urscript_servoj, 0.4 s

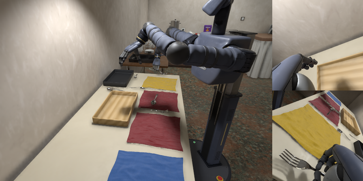R joints -29 103 -57 58 15 76 23, 175 -672 841, 0 0 -100, 38 92 0, 0, tips 17 36 106, 19 52 108, 7 45 64, -10 42 57, -22 41 52. L joints 98 6 -78 89 61 -97 78, 547 -72 1130, 0 0 -100, -100 0 0, 96, tips 15 12 123, 21 -106 124, 4 -106 125, -13 -107 122, -28 -104 102. Torso joints 702. Base. Camera 685 865 1409, -16 -88 -44, -98 18 -1
servoj([-0.4994, 1.8003, -0.9976, 1.0165, 0.2583, 1.3326, 0.3984]) # right
rq_move(255) # right
set_thumb([0.017, 0.036, 0.106]) # right
set_index([0.019, 0.052, 0.108]) # right
set_middle([0.007, 0.045, 0.064]) # right
set_ring([-0.010, 0.042, 0.057]) # right
set_little([-0.022, 0.041, 0.052]) # right
servoj([1.7140, 0.1107, -1.3600, 1.5609, 1.0659, -1.6983, 1.3638]) # left
rq_move(0) # left
set_thumb([0.015, 0.012, 0.123]) # left
set_index([0.021, -0.106, 0.124]) # left
set_middle([0.004, -0.106, 0.125]) # left
set_ring([-0.013, -0.107, 0.122]) # left
set_little([-0.028, -0.104, 0.102]) # left
set_torso([0.702])
set_base([0.000, 0.000, 0.0000])

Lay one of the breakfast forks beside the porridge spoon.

servoj([-0.4416, 1.9382, -1.0870, 1.3126, 0.4137, 1.1449, 0.4447]) # right
rq_move(254) # right
set_thumb([0.018, 0.040, 0.104]) # right
set_index([0.020, 0.049, 0.106]) # right
set_ring([-0.011, 0.041, 0.058]) # right
set_little([-0.021, 0.040, 0.053]) # right
servoj([1.7138, 0.1118, -1.3597, 1.5618, 1.0661, -1.6981, 1.3638]) # left
